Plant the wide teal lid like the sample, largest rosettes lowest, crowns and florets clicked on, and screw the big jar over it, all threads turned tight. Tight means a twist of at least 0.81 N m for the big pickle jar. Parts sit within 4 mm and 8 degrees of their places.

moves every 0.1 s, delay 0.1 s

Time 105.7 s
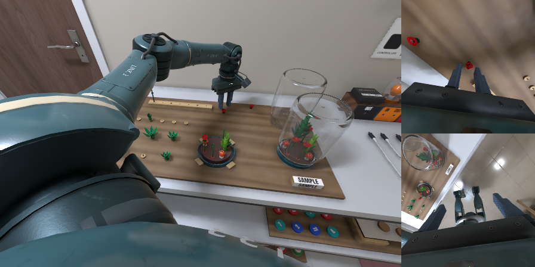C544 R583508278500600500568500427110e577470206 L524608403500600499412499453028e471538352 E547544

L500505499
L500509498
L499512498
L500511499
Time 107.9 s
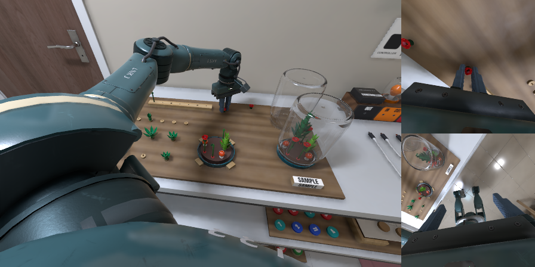C544 R583508278500600499568500427110e577470206 L524611402500600500412500453016e471539352 E547544

L495472467
L494474460
L494477457
L494479457
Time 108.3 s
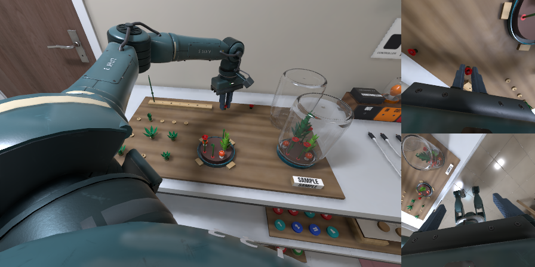C544 R583508278500600499568500427110e577470206 L523600389500600500412500453016e458532352 E547544

L494481456e479490496
L494482455e479490495
L494486456
L494490457
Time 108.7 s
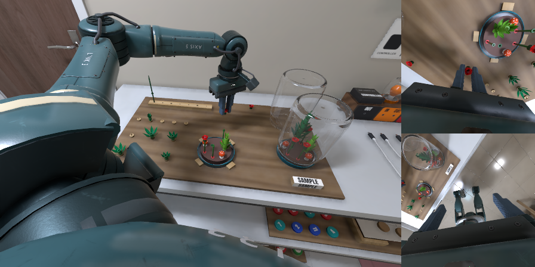C544 R583508278500600499568500427110e577470206 L520591370500600501412500453016e448528350 E547544

L496495464
L497501477
L499504489
hold
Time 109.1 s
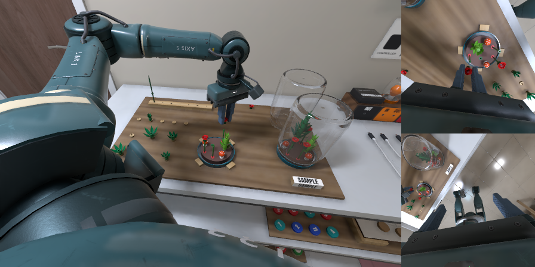C544 R583508278500600499568500427110e577470206 L518589355500600500412500453016e443528349 E547544

hold
L500501500
hold
hold
